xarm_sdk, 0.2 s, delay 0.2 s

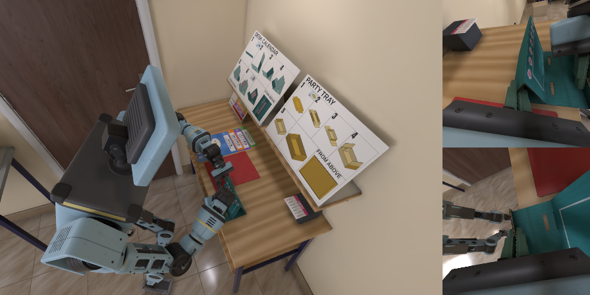R 367 121 18, -37 28 -89, 87 43 -23, 3. L 470 212 49, 55 -59 -59, -84 -42 -36, 2. Base. Camera 473 -458 1106, -6 66 -75, 100 9 0
right.set_servo_cartesian([366.6, 121.2, 18.0, -165.5, -23.8, 110.6])
right.set_gripper_position(27)
left.set_servo_cartesian([469.9, 212.4, 48.7, -149.0, -46.2, -86.8])
left.set_gripper_position(15)
base.move(0.0, 0.0, 0.0)

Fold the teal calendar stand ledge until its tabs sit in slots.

right.set_servo_cartesian([367.8, 121.4, 17.6, -165.5, -23.8, 110.6])
right.set_gripper_position(55)
left.set_servo_cartesian([470.9, 212.5, 47.6, -149.1, -46.2, -86.8])
left.set_gripper_position(2)
